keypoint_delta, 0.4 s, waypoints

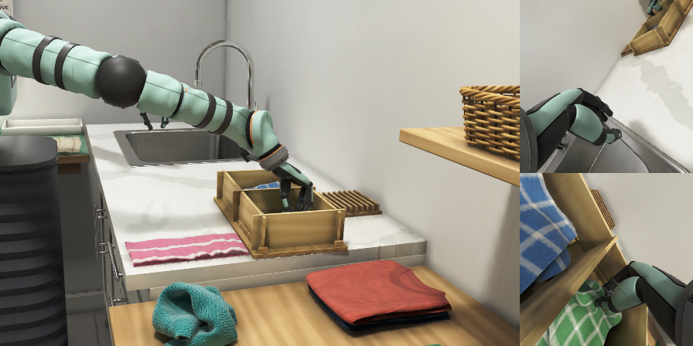R 89 403 1122, 1 96 -28, 97 6 23, 0, tips 10 29 105, 16 41 105, 4 43 106. L -293 320 1628, 20 98 -2, -98 20 6, 24, tips 13 -21 105, 18 -57 105, 3 -58 105. Base. Camera 443, 1 27 96, 100 -3 0

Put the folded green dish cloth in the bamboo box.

R498500499483499496516501504t503495499i502515501m499511499 L500500501505499499496501500t500500500i500500500m500499500 B500500500
